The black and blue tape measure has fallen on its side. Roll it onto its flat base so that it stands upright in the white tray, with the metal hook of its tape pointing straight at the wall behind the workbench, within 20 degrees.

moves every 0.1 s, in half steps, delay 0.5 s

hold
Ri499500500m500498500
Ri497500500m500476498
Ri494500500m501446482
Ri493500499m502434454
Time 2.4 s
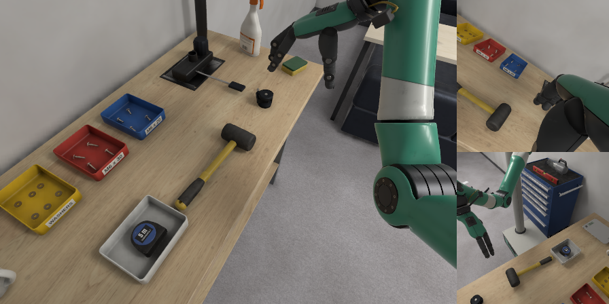C551 R546591386500600500413500549119t521486652i530630654m506630655

Rm502452449
Rm502479463
hold
Rm501498492
Ri499499500m500500494
R486500488500502500500t500506501i499494500
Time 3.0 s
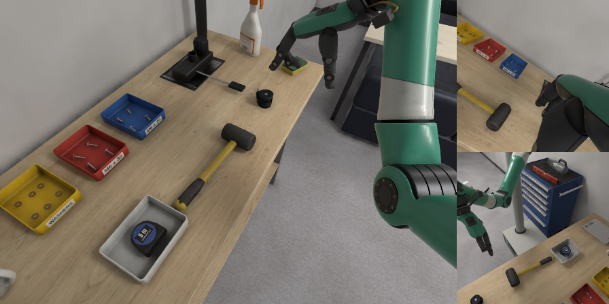C551 R546591386500600500413500549090t521486652i523627654m507565623

R462500468501504498500t500511501i500489500
R438502449502508496500t500513501i500492499
R426504438502516496500t500505501i500500499
R419508433502520496500t500513501i500494500m500500498
R418510432503522495500t500503500i500499500m500499500
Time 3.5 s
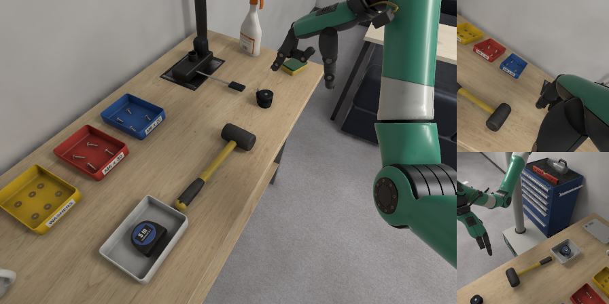C551 R546591386500600500413500549082t521486652i522623655m509554594

R417512434501522494500m500500501
R417514434501522494500t500501500i500499500m500500501
R419516433503522495500t500515500i501485500m500500497
R421518434503522495500t500501500i500501500m501500500
R420522436501522494500t500506500i500496500m500500499
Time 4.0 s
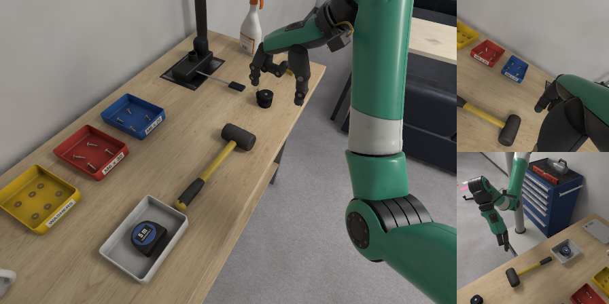C551 R530592372503600502419501559064t521500654i521614655m508555592

R420524436501522494500t500492499i500509499m500500502
R421528434504522493500i500505499
R420530436504524493500
R422534437503526495500
R424536438504526493500
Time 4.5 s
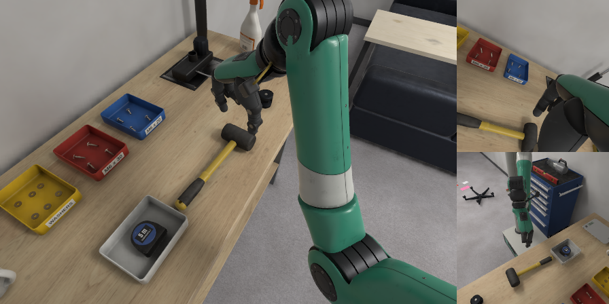C551 R505597352509600503436504577050t521510654i522606656m509554592

R426540438504526493500
R425544440504528493500
R428548442504530493500
R429554445504530493500
R436558450504532491500
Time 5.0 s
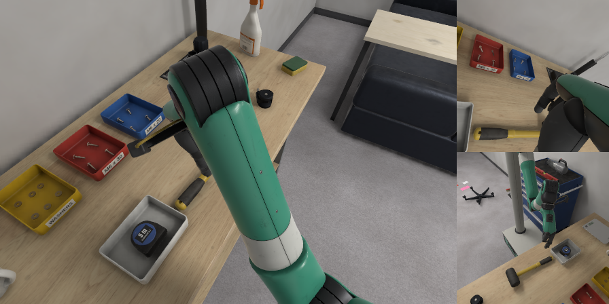C551 R484605334516599502456505590059t522504653i522612654m509554593

R444560456504534491500
R455560464505532494500
R468556475505530494500
R479550485503524495500
R488546492502516496500
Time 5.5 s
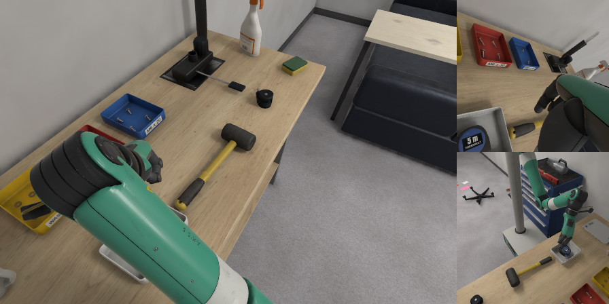C551 R464619318524597500484504599059t522504653i522612654m509554593

R496532496
R499512497
R500502500499500502500
hold
Rt500502500i500499500
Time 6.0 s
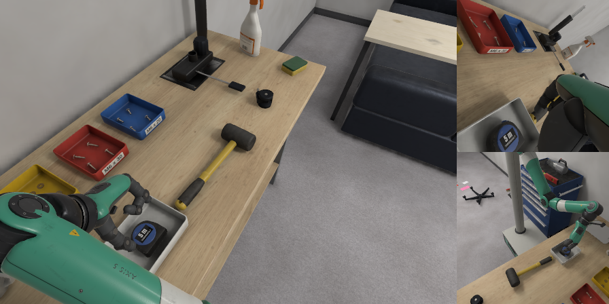C551 R455634310531595496512500599059t522504653i522612654m509554593

R499508502499506497500t500507500i500494500
R496524503499514497500
R494536504500520496500t500506500i500494500
R494542504498524495500t500505500i500494500
R496542504498524495500t500505500i500495500
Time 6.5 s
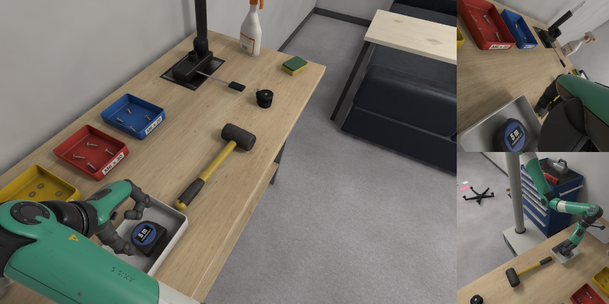C551 R454637310530595496514500599059t522504653i522612654m509554593

R498536504498522495500t500505500i500495500
R497530501499516497500t500504500i500495500
R499526502500510500500t500499500i500495500
R500520500500504500500t500504500m500500499
R500510500t500513499i501489499m500500496
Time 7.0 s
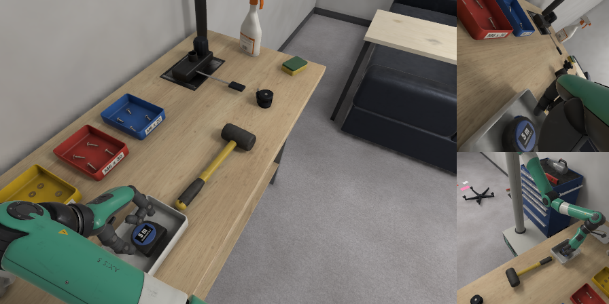C551 R453646310533594489531500595046t522512653i522603654m509554593

R500502500500500500500t501522498i502482498
Rt502522497i503480497m500500496
Rt502523497i503478497m500500496
Rm500500496
Rm500500496
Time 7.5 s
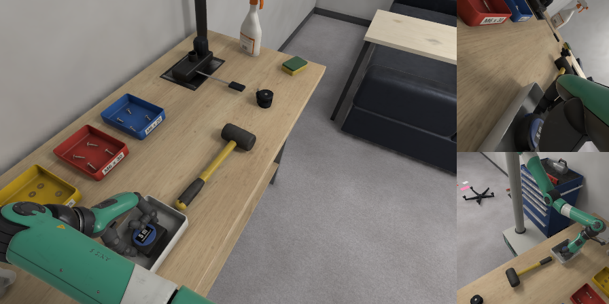C551 R453653311534593485541500591041t521515653i521599655m509554593

Rm500500496
hold
Rm500500496
hold
R501492498501496503500
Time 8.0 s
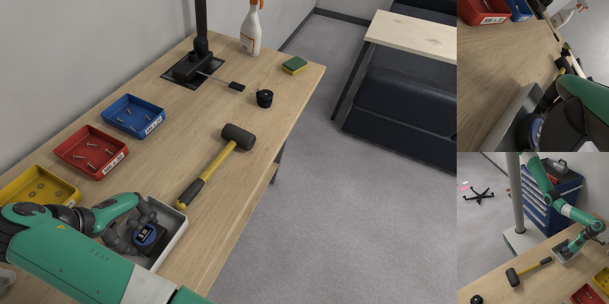C551 R453653311534593485541500591039t521517653i522597654m509554586

R502476496504488509500m500501498
R502466496507480517500
R504464497510474521500
R504468496509472522500
R505470494507472521500
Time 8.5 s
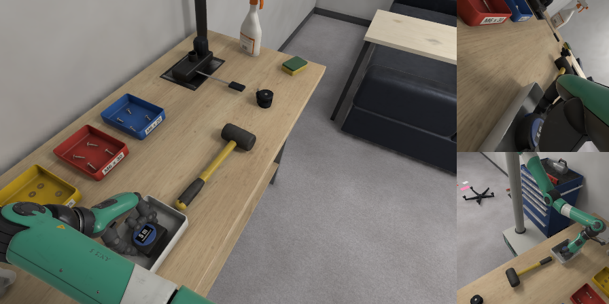C551 R453653311534593485541500591039t521517653i522597654m509555580

R506476496506472523500
R506482496504472524500
R506488496504472524500
R504494497502472523500
R504498497501472525500
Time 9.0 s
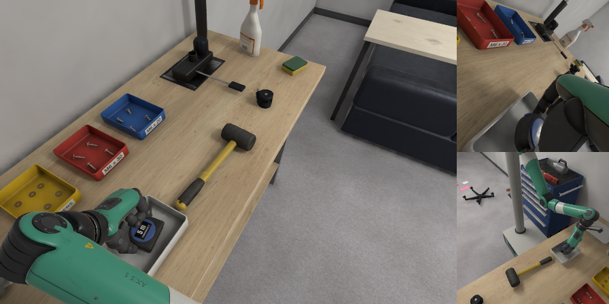C551 R453645310519598498520498598039t522517653i522597655m509556579

R505500498499472524500
R506500496496472525500
R504500497496472525500
R504500497495472524500
R505500498495472524500
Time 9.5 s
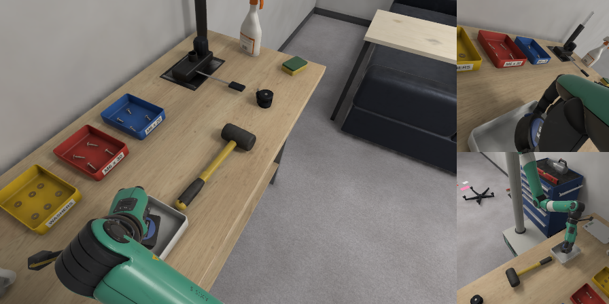C551 R453641309495600503493496600039t522517653i522597655m509556578

R504500500492472525500
R503502499490472524500
R502502501488472523500
R502502501488472523500
R504504502487472522500
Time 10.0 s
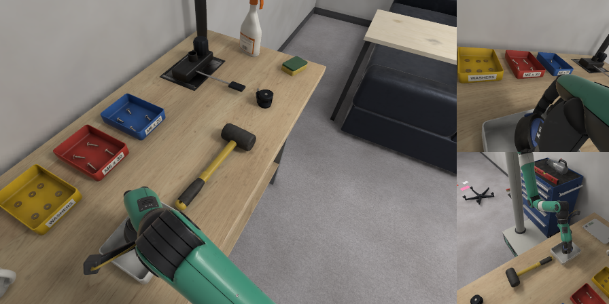C551 R454642308473596496467495594039t522517653i522597655m509556578

R503506504486472520500
R502506505486472520500
R500506504484470519500
R500506504482470518500
R499506506480472517500
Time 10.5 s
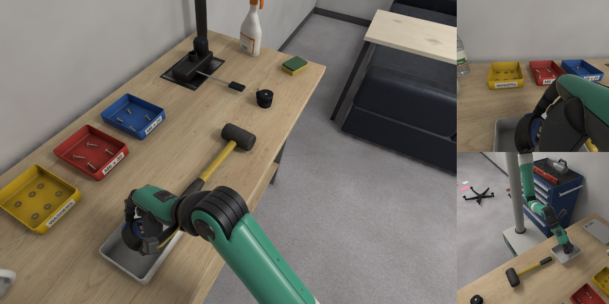C551 R453642307456587477444493582039t521517653i522597655m509556578

R500506504480472517500
R499506506481474515500
R499504506483476512500
R498500504485480508500
R499498502491488504500t504523497i502479497
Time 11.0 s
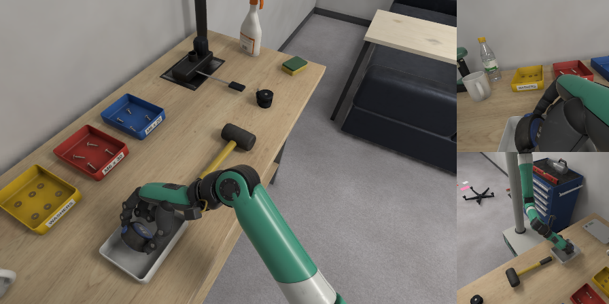C551 R453644307451573452424492565039t521517653i522597655m509556578

hold
hold
R500500500
R500508500
R500516500
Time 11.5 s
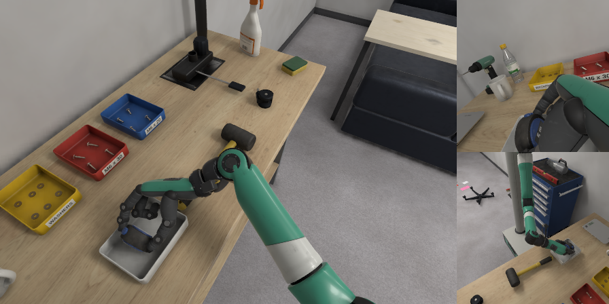C551 R453644307457558431413492548039t521517653i522597655m509556578

R500518500
R501512503
R504508506
R505508507
R507508508t500523497
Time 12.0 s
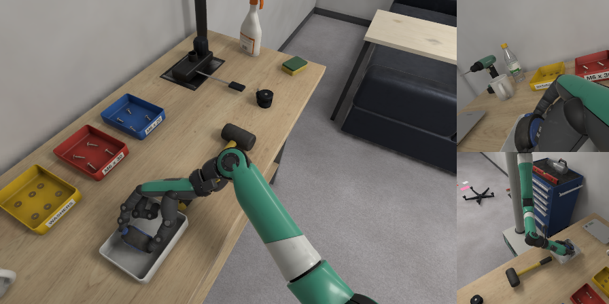C551 R453646307457558430412492547039t522517653i521597654m509556578

R504508509
R504506506
hold
hold
Rt499517498i501484498
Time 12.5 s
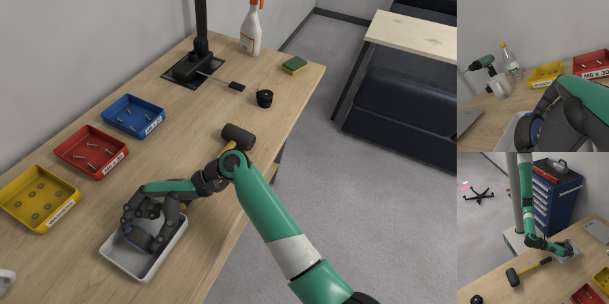C551 R454648309457557430412491547039t523517653i522597655m509556578

Rt500506500i501495500
R500502500t500499500i500501500
R501498498t500499500i500501500
R501486498t500498500i500502500
R502468501t500498500i500502500
R504442506504500497500t500495500i500505500m500499502
R506424510507500495500t499490500i500510500m500499507
R507422513517502488500t498487500i499514500m500498509
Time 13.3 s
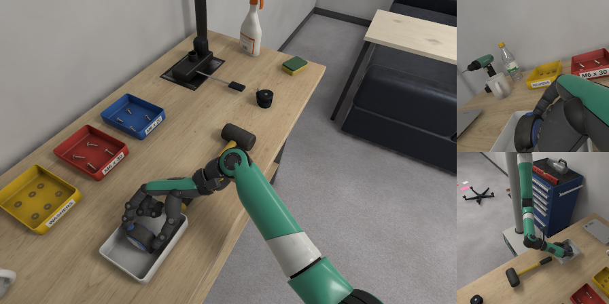C551 R455648310457557430412491547042t524515654i522599655m509556578

R509430513524502483500m500499509
R510436516524500483500m500500507
R511440519522500487500m500501505
R513446520516500490500
R511454519507500495500
